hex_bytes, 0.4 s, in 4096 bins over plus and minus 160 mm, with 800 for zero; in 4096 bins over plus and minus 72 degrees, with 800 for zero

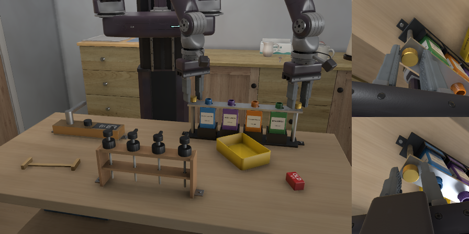R 49 319 957, 0 100 0, 89 0 46, 33. L 355 320 883, 0 100 0, -96 0 -27, 33. Base. Camera 453, -1 38 93, 100 2 0

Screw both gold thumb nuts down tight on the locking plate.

801801805800800800C988008008007FE7FE7F9CC2800800800
